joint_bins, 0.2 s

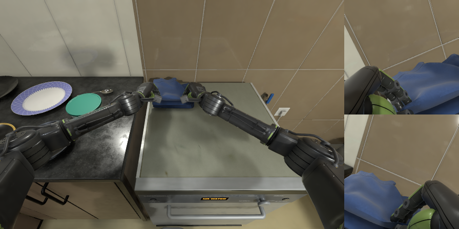R joints 58 28 -69 81 10 -37 76, 679 -65 56, 45 34 -83, 88 0 48, 2, tips 13 34 126, 24 48 125, 6 53 127, -10 43 56, -22 42 51. L joints 64 30 -77 82 10 -36 84, 679 73 56, 45 -34 -83, -88 0 -47, 3, tips 18 -34 125, 23 -53 125, 6 -51 126, -10 -43 56, -22 -42 51. Torso joints 408. Base. Head 0 46. Camera 105 0 528, 69 0 -72, 0 -100 0

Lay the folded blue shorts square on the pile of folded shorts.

128 129 128 129 130 127 128 0 128 129 128 128 128 128 128 128 128 128 128 128 128 128 128 128 129 128 130 130 126 127 0 128 128 128 128 128 128 128 128 128 128 128 128 128 128 128 128 128 128 128 128 128
